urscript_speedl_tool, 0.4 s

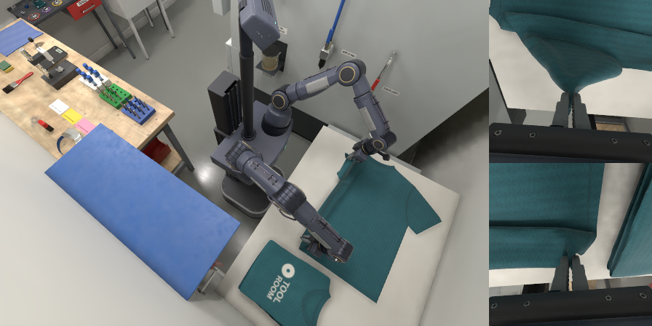R 253 1128 120, -41 87 29, -57 0 -82, 5. L 507 1040 508, -21 97 15, -57 0 -82, 5. Base. Camera 2055, -3 91 42, 100 3 0

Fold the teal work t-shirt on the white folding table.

speedl(in_tool([-0.007, -0.001, -0.012, -0.01, -0.02, 0.00]), a=5) # right
rq_move(240) # right
speedl(in_tool([-0.006, 0.000, -0.020, 0.01, -0.02, 0.00]), a=5) # left
rq_move(238) # left
set_base([0.000, 0.000, 0.000])
